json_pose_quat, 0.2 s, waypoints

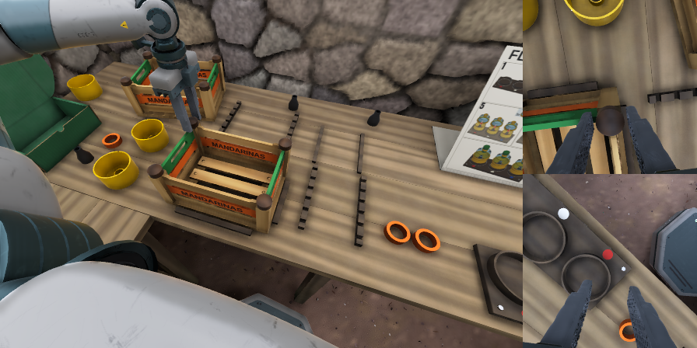R 385 -439 217, 0 0 -100, -65 76 0, 46. L 495 406 141, 0 0 -100, 99 10 0, 42. Base. Head 24 53. Camera 122 30 560, 54 24 -80, 40 -92 0
{"right": {"position": [0.385, -0.439, 0.217], "rotation": [0.001, -0.344, 0.939, 0.000], "gripper": 0.046}, "left": {"position": [0.495, 0.406, 0.141], "rotation": [0.001, -0.669, -0.743, -0.001], "gripper": 0.042}, "base": [0.000, 0.000, 0.000], "head": [0.412, 0.932]}

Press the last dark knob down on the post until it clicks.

{"right": {"position": [0.385, -0.440, 0.217]}, "left": {"position": [0.495, 0.406, 0.147], "gripper": 0.047}}
